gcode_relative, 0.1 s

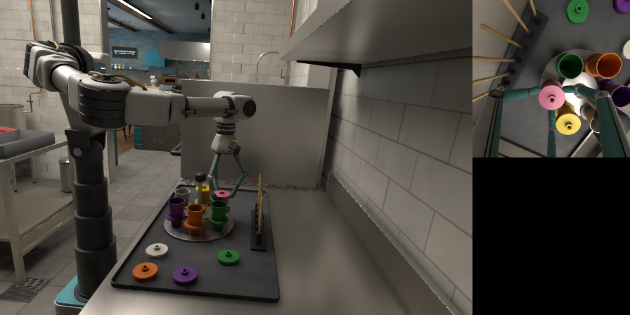R 551 -168 98, 0 0 -100, -100 -2 0, 52, tips 0 -31 198, 28 17 200, -28 18 199. Base. Camera 639 -1027 462, -6 96 -26, 100 8 6

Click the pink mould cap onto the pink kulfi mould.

G91 G1 X0.0 Y0.0 Z0.0 A0.0 B0.0 C0.0 S52.8
M100 (thumb) 0.0 -0.9 0.2
